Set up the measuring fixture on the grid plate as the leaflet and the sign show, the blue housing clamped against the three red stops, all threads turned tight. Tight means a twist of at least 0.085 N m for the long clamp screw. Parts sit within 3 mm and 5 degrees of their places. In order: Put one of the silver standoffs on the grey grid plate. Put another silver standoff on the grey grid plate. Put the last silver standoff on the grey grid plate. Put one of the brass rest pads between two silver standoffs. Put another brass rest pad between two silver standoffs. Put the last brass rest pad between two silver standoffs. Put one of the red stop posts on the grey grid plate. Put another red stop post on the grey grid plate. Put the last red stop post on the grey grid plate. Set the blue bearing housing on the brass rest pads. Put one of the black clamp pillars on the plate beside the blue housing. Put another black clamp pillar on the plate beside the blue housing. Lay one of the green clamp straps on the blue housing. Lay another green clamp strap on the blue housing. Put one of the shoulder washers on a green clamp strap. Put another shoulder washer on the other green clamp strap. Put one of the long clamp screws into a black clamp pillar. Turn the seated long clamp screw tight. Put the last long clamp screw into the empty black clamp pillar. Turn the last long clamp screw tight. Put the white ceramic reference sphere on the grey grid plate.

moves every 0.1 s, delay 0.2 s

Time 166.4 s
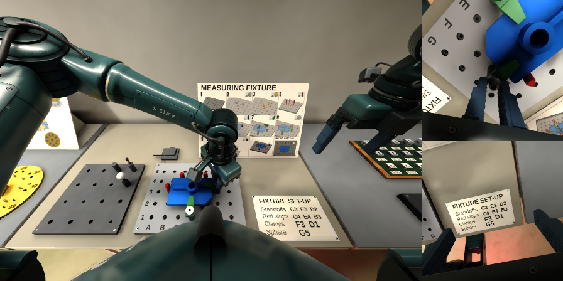C544 R576561306500600500600500501110e631529260 L505598308499600502435498576017e437513309 E500544

L500500500501442499500e507487495
L500500500500442499500
L500500500500443500500
L500500500500443500500
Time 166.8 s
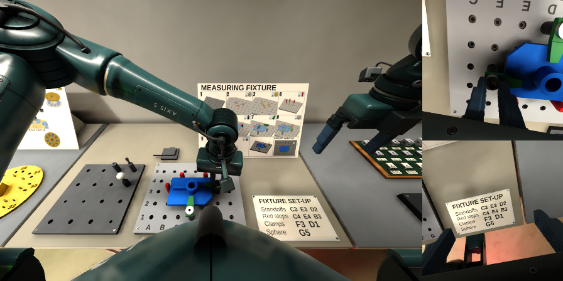C544 R576561306500600500600500501110e631529260 L505598308499600502400499501017e439509307 E500544

L500500500501442499500
L500500500501442499500
L500500499500446500500
L500500500500466500500
